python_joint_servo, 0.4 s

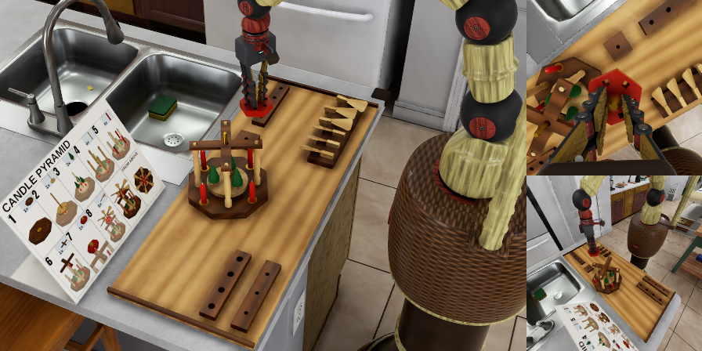R joints 11 15 31 87 0 47 26, 606 -112 238, 0 0 -100, -60 -80 0, 20. Torso joints 424. Base. Camera 94 1247 1385, 24 -67 -70, -94 -34 0
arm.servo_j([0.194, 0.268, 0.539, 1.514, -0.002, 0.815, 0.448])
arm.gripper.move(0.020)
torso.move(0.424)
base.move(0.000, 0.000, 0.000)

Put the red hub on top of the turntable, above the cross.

arm.servo_j([0.045, 0.253, 0.497, 1.488, 0.010, 0.900, 0.663])
arm.gripper.move(0.000)
